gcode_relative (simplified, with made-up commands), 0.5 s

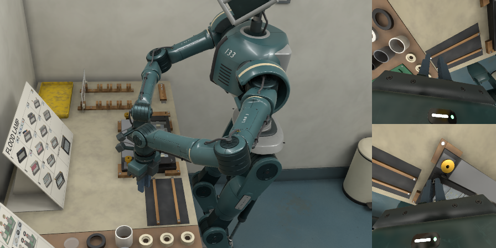R 414 92 74, 0 0 -100, 66 -75 0, 8. L 414 305 139, 1 0 -100, -67 -74 0, 19. Base. Camera 462 1297 1124, -14 -80 -59, -99 12 7

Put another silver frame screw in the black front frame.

T1 G91 G1 X0.7 Y-3.2 Z-0.6 A0.0 B0.0 C0.0 S0.0
